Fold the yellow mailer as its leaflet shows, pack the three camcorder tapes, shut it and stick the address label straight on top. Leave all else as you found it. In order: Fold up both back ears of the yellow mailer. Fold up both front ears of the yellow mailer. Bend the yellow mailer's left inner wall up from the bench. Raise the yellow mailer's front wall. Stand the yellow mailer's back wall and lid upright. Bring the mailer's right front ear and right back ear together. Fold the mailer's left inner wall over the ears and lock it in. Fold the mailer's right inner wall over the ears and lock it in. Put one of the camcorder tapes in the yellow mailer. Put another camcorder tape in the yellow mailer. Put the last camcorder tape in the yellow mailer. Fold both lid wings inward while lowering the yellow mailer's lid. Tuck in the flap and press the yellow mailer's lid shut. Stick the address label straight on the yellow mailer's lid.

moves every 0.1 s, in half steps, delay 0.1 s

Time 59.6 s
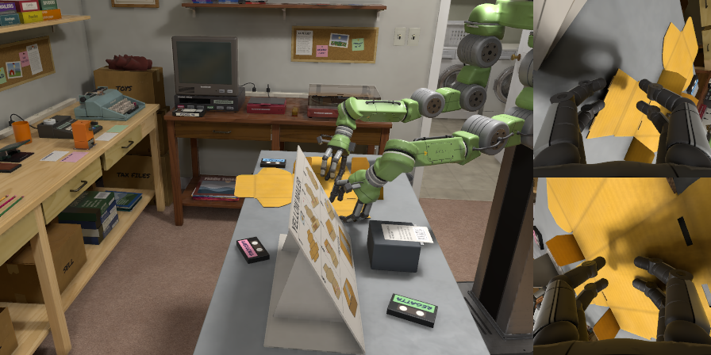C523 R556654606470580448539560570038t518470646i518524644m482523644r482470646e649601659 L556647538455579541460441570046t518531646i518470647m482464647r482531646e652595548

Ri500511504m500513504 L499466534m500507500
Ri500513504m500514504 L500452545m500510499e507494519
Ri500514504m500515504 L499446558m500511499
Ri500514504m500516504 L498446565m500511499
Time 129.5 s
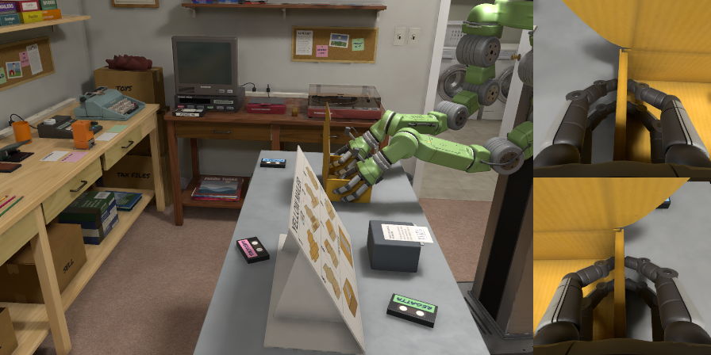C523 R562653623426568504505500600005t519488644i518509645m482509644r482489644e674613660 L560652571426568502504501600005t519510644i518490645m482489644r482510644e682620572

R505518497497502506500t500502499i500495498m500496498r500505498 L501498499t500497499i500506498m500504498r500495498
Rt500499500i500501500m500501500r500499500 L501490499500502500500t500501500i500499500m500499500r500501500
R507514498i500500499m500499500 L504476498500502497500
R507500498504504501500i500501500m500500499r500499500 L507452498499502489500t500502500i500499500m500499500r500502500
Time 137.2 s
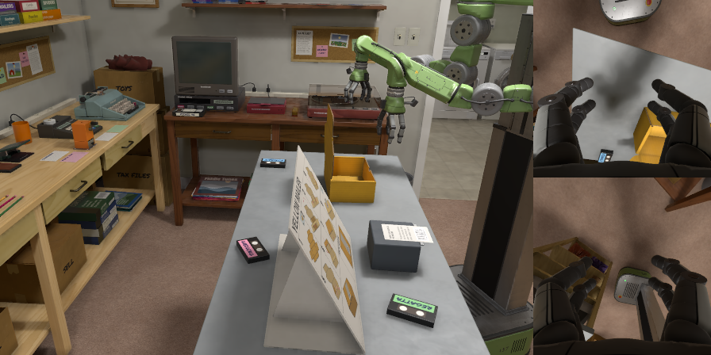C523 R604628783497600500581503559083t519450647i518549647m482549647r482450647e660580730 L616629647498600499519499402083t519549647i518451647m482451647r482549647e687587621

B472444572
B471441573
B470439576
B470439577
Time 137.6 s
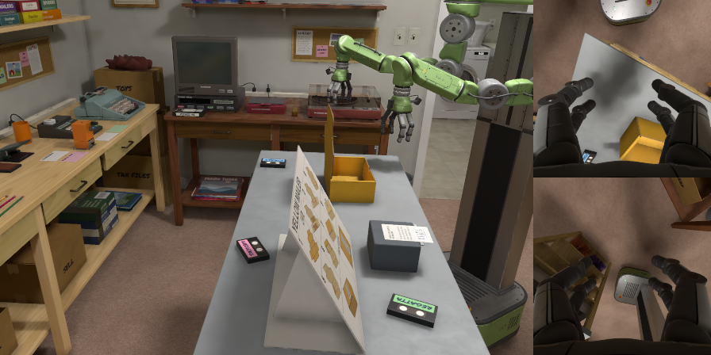C523 R582628781497600499566503575083t519450647i518549647m482549647r482450647e648580741 L623629651498600498540499408083t519549647i518451647m482451647r482549647e698587641

B470439578
B470439577
B471439576
B471441575
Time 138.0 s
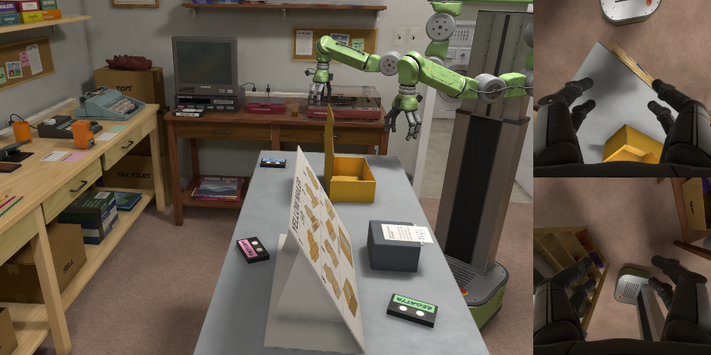C523 R556628772497600498544503590083t519450647i518549647m482549647r482450647e632580749 L630629657499600498563499422083t519549647i518451647m482451647r482549647e704587663

B472443573
B473446569
B475449565
B476452561
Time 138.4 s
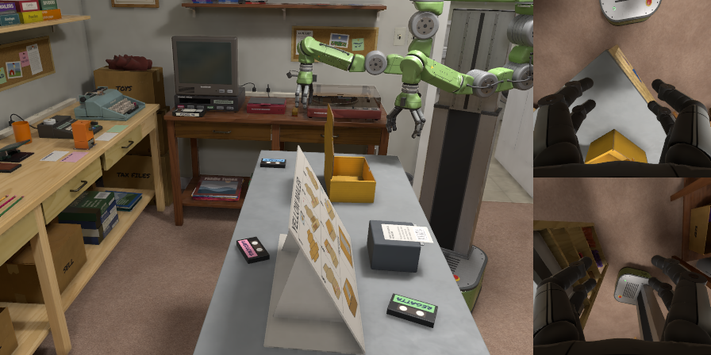C523 R540629762497600498527503596083t519450647i518549647m482549647r482450647e617580754 L633629662499600497576499435083t519549647i518451647m482451647r482549647e705587684

B477456556
B479461550
B482466544
B485471537
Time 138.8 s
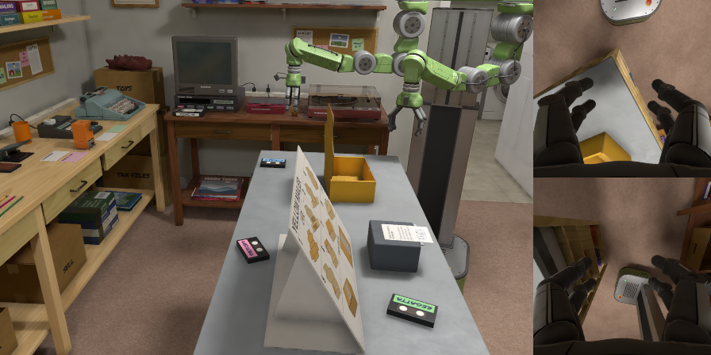C523 R527629750498600497511503599083t519450647i518549647m482549647r482450647e606580755 L636629667499600497585499448083t519549647i518451647m482451647r482549647e703587700

B487476530
B490482523
B493488516
B496494509
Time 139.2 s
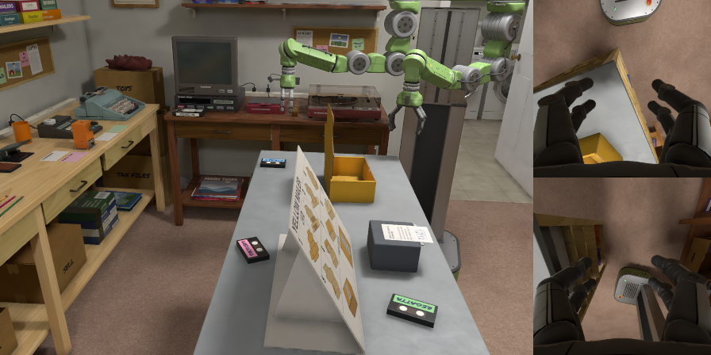C523 R522629745498600497504503600083t519450647i518549647m482549647r482450647e600580755 L636629669500600497589499454083t519549647i518451647m482451647r482549647e702587707

hold
hold
hold
hold
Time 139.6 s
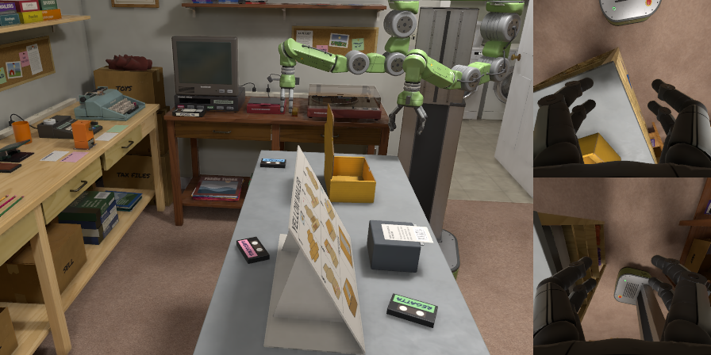C523 R523628744498600498504503600083t519450647i518549647m482549647r482450647e600580755 L637629669500600497589499454083t519549647i518451647m482451647r482549647e702587708

hold
hold
B500498501
B500494502
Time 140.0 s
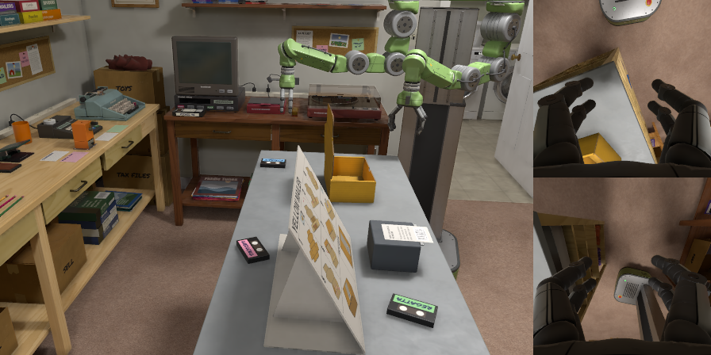C523 R523629745498600497504503600083t519450647i518549647m482549647r482450647e600580755 L636629669500600497589499454083t519549647i518451647m482451647r482549647e701587708

B500489503
B500485504
B501480505
B501476506
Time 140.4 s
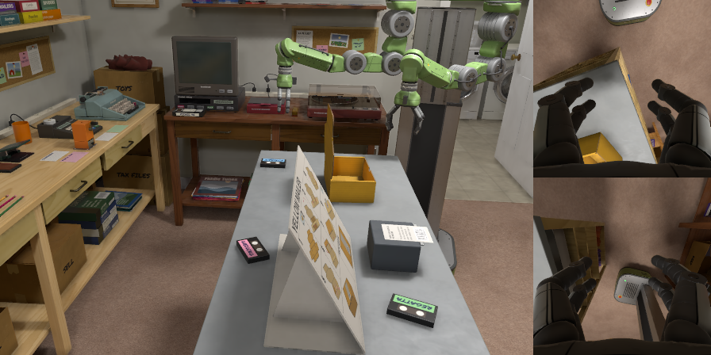C523 R517628744498600497503503600083t519450647i518549647m482549647r482450647e594580756 L632629670500600497589499455083t519549647i518451647m482451647r482549647e696587710

B501472507
B501468509
B501464510
B501461510
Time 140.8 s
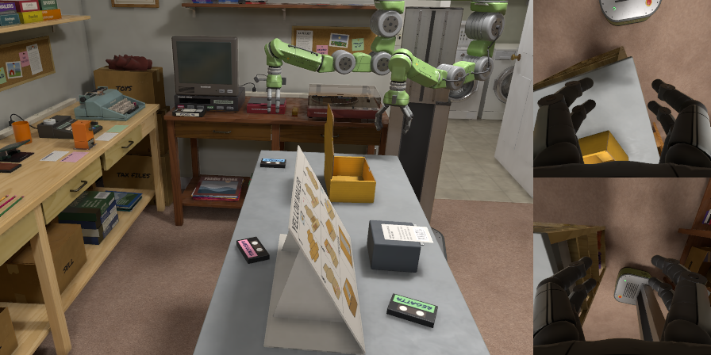C523 R505628743498600497500503600083t519450647i518549647m482549647r482450647e581580757 L621629672500600497590499457083t519549647i518451647m482451647r482549647e684587713

B501458511
B502455512
B502452513
B502449514
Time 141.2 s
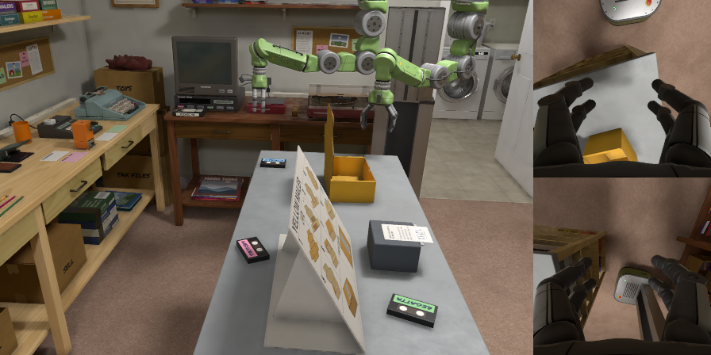C523 R484629742498600497496503600083t519450647i518549647m482549647r482450647e563580758 L604629675500600497592499461083t519549647i518451647m482451647r482549647e668587718

B501446515
B502444515
B502443515
B502442515
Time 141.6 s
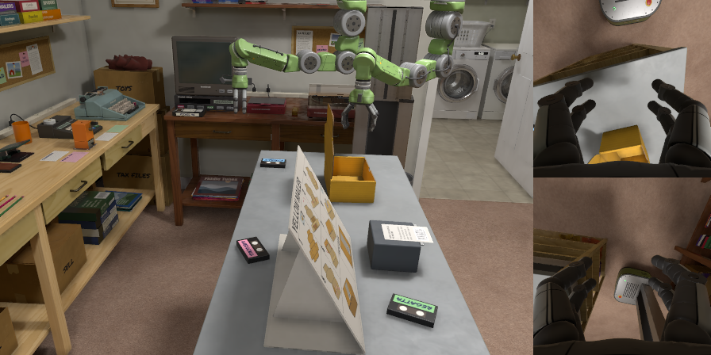C523 R465629739498600497492503600083t519450647i518549647m482549647r482450647e540580758 L587629677500600497593499465083t519549647i518451647m482451647r482549647e647587723

B502440516
B502440517
B502439517
B502439516
